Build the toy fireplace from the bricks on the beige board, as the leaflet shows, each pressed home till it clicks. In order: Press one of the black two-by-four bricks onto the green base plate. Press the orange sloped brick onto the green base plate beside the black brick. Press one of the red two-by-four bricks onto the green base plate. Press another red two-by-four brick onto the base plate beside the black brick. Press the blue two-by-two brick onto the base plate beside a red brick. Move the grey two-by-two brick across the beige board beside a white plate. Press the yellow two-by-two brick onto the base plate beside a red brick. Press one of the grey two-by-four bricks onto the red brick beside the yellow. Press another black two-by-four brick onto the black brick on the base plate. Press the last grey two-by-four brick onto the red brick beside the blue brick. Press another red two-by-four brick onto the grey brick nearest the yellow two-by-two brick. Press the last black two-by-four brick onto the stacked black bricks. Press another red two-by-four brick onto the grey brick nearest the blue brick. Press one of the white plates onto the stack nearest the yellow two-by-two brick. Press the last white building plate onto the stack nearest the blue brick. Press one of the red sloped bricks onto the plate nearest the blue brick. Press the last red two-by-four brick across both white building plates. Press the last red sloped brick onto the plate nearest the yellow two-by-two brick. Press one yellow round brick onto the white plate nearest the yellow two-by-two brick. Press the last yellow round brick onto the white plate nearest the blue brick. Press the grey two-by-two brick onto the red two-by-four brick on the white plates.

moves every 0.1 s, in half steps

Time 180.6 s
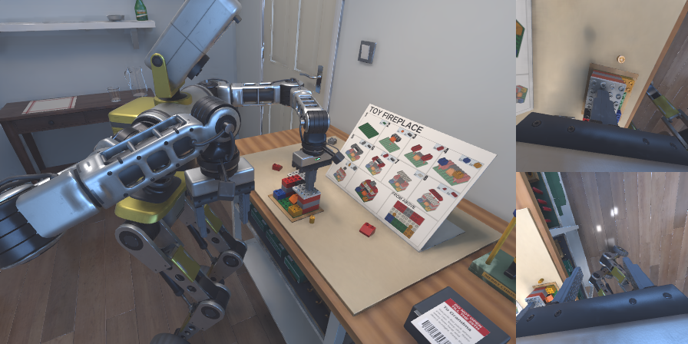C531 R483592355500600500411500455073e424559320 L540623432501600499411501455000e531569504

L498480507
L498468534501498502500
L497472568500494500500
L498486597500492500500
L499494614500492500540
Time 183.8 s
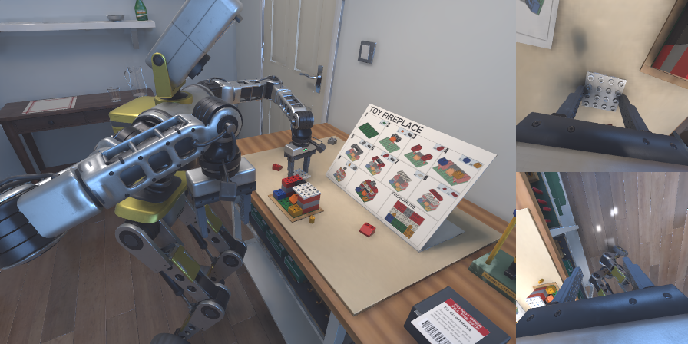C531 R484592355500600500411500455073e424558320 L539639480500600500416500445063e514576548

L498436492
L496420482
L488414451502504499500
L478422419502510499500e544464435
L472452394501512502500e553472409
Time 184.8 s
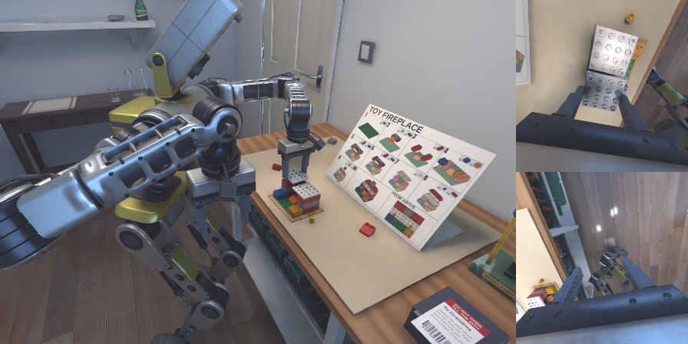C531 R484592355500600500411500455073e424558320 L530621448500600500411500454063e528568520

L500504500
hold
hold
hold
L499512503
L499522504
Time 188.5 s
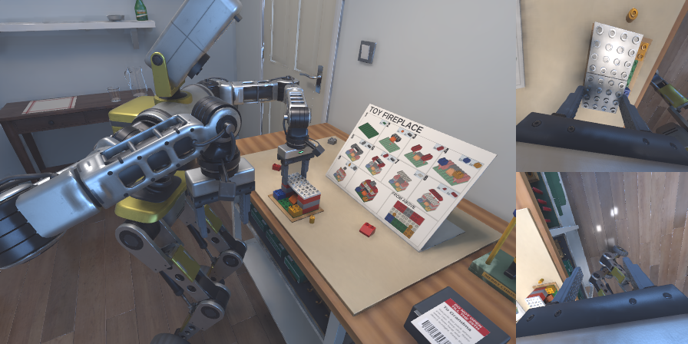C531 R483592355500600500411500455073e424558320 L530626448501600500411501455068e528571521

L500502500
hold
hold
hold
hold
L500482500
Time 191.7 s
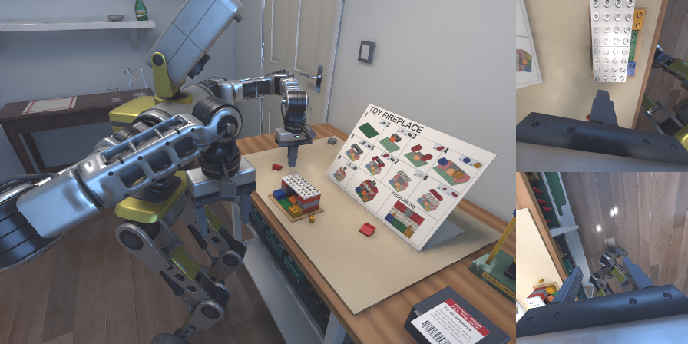C531 R484592355500600500411500455073e424558320 L528618462500600500402501481000e525568531

L474530607501566502540
L473538605501566502539
L474542601500564500500
L475544597500562500500
L479540578503550501500
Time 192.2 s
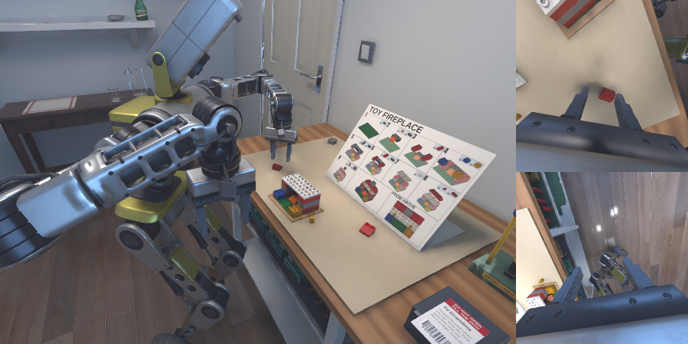C531 R484592355500600500411500455073e424558320 L521629489500600500408500539048e505573557

L486534555503536501500
L495524529500520500500
L499514511500506500500
hold
hold
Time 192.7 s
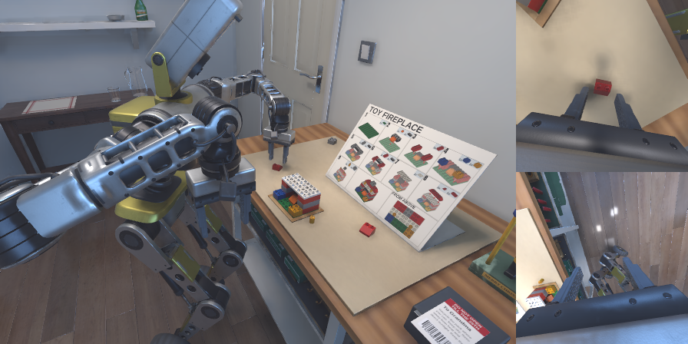C531 R484592355500600500411500455073e424558320 L520633494500600500413500550048e498574563

hold
L500524500500498500500
L500544500500496500500
L498538501500496500500
L499518498
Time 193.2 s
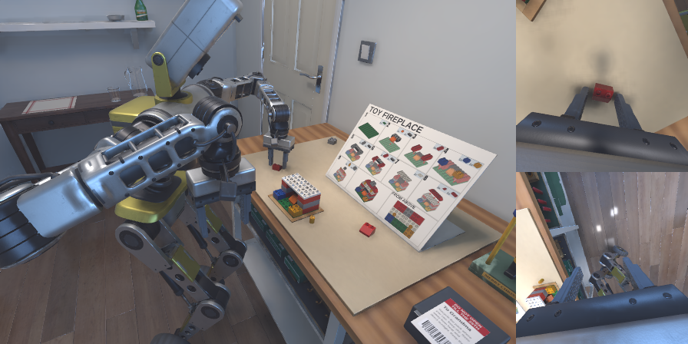C531 R484592355500600500411500455073e424558320 L520640495500600500412500548048e498576563

L499506498
L500502500
hold
L500500500500500500470
hold
hold
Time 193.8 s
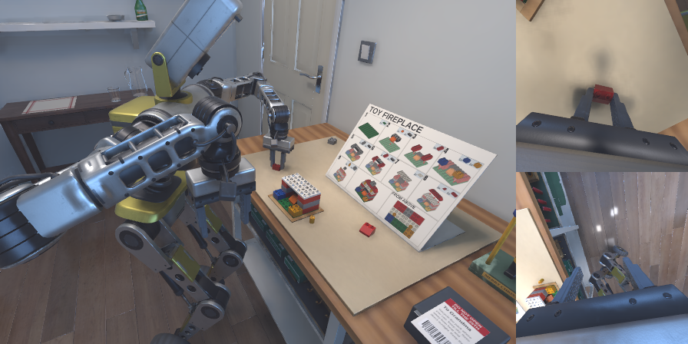C531 R484592355500600500411500455073e424558320 L520640494500600500412500548031e498576563

hold
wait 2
L500482500e501486502
L501464497500498500500
L507454477500484500500
L512450454500470500500
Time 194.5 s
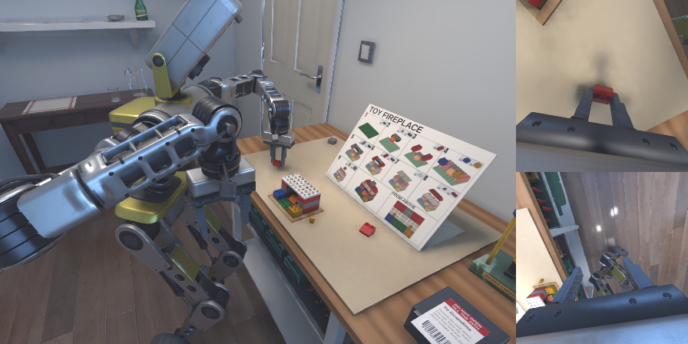C531 R484592355500600500411500455073e424558320 L520635494500600500411500546031e500573561

L521444428500454500500
L528442411500442500500
L529444402500436500500
L531448400500434500500
L531460400498432501500
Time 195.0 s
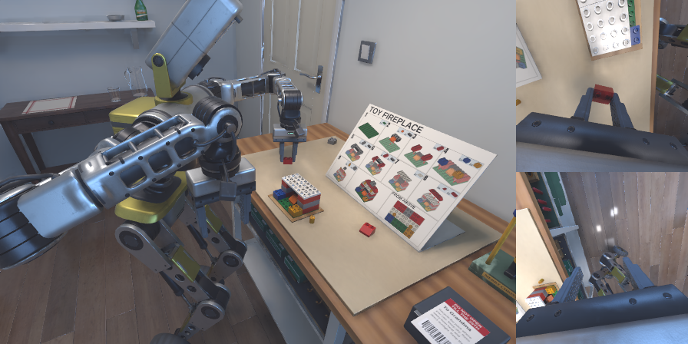C531 R484592355500600500411500455073e424558320 L528619469500600501400500492031e520569541

L529474402498434501500
L522502426499450498500
L512524454499470498500e516500459
L506526481499486498500
L503512495
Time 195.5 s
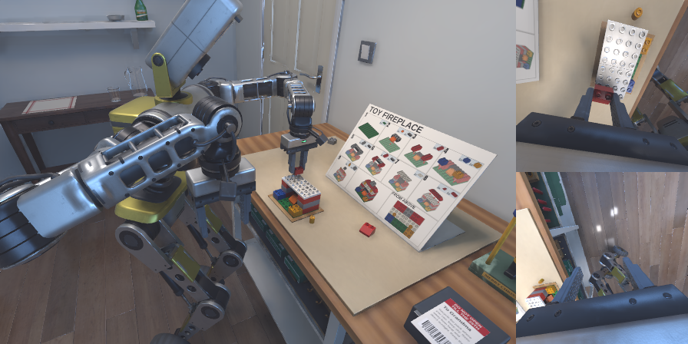C531 R484592355500600500411500455073e424558320 L533619453500600501411500455031e527567524

L500506500
hold
L501500502
hold
L500500500
L499508498
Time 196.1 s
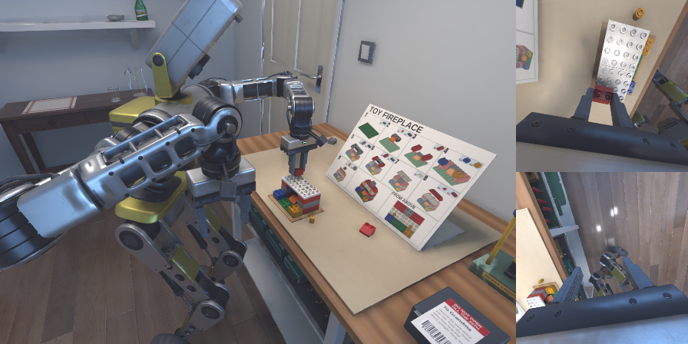C531 R484592355500600500411500455073e424558320 L533620453500600500411501455031e527568524

L499514496498498501500
L504512501
L508506506
L499504503
L489504497
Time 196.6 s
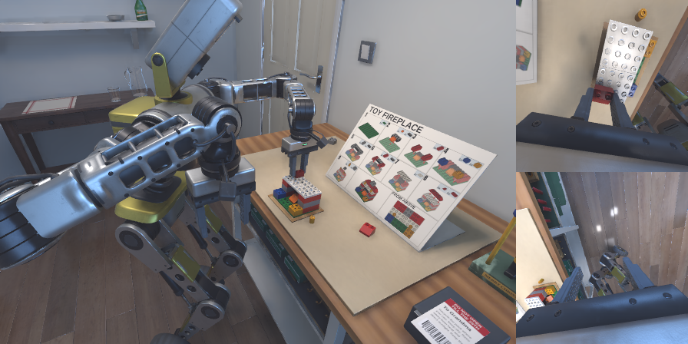C531 R484592355500600500411500455073e424558320 L533622453500600499411500454031e527569525

L496504501
L506502506
L506510504
L497520499
hold
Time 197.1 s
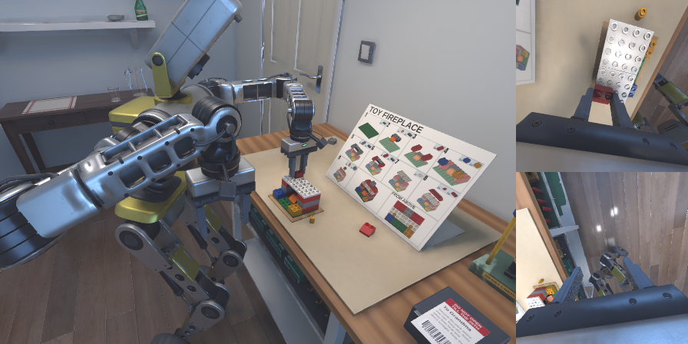C531 R483592355500600500411500455073e424558320 L532623452500600499411500454031e527569525

L500514500
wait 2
L503508501
L501502502503500501510
L501500502
hold
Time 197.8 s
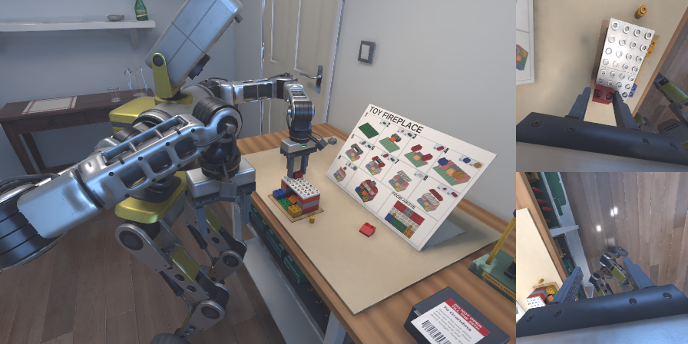C531 R484592355500600500411500455073e424558320 L532623453500600500411500454041e527569525

hold
hold
hold
L500480500
L501462504
L510456530
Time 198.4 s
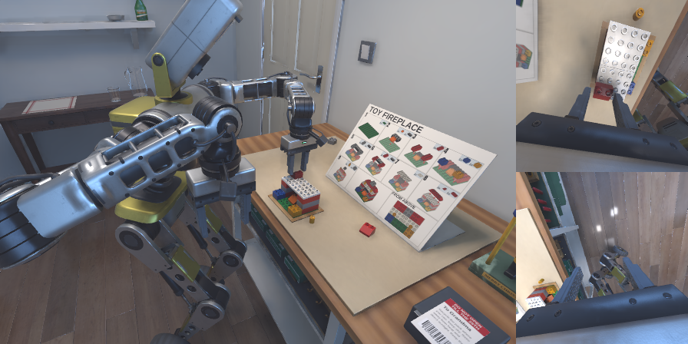C531 R484592355500600500411500455073e424558320 L533619453500600500411500454041e527567525

L521460565
L532468597
L536478612
L535492608
L529502589
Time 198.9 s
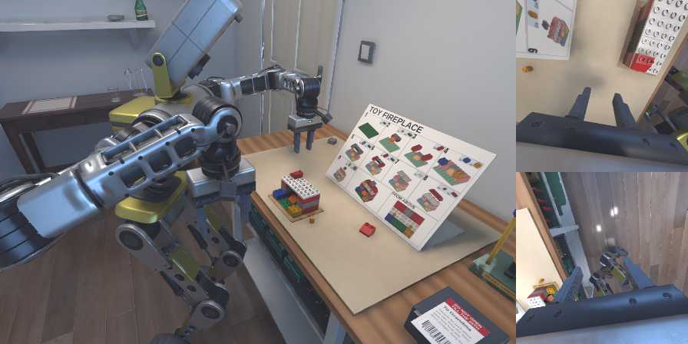C531 R484592355500600500411500455073e424558320 L540612477500600500411500454041e517566545

L517506551
L506504517
hold
L500500500
B500500499
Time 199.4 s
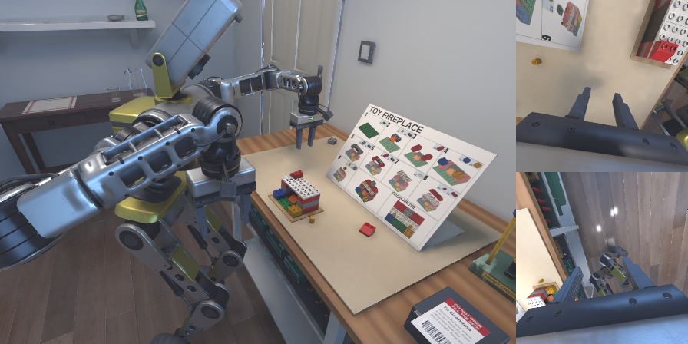C531 R484592355500600500411500455073e424558320 L542612484500600500411500454041e513567549

B500500491
B500500476
R499500498 L501500497 B500500459
L501500496 B500500445
R497500499 B500500436
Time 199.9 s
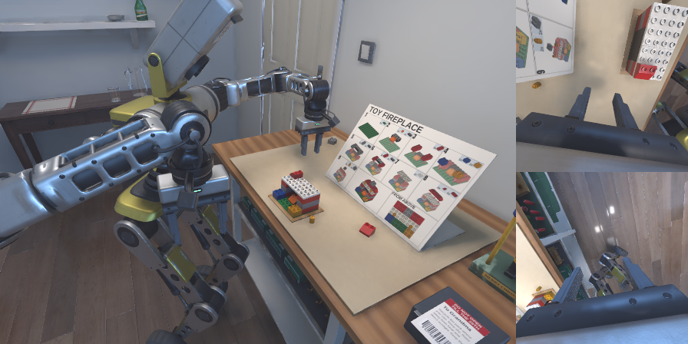C531 R470592349500600500405500468073e410558321 L546612468500600500406500467041e524567539

B500500432
B500500433
L500500500 B500500439
B500500449
B500500463
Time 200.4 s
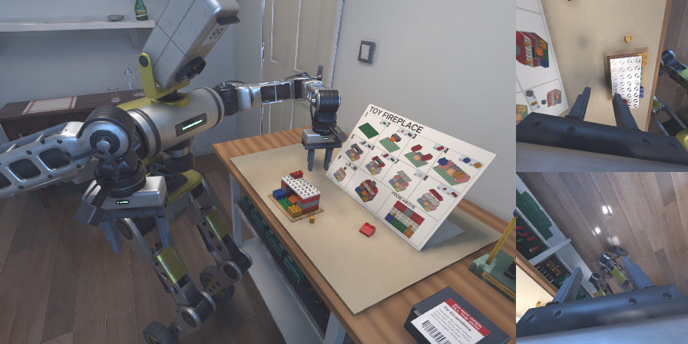C531 R447592343500600500401500489073e381559330 L547612442500600501401500489041e542567515

L501500502 B500500479
R503500501
L501500504
R502500499 L501500502
hold
